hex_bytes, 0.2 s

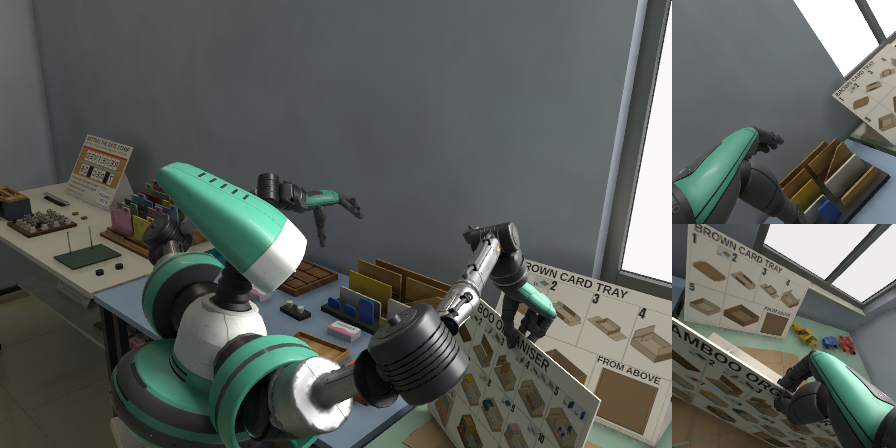R 333 559 960, -14 99 -4, 96 14 26, 0, tips 14 39 124, 23 51 126, 5 52 124, -10 43 56, -22 41 51. L 18 508 1408, 42 87 25, -75 49 -45, 96, tips 15 12 123, 21 -106 124, 4 -106 125, -13 -107 122, -28 -104 102. Base. Camera 1605, 0 33 94, 100 -1 0

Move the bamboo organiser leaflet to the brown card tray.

803805826800800800FFF800800800800800800800800800800800800800800800800800800800800800000800800800800800800800800800800800800800800800800800800
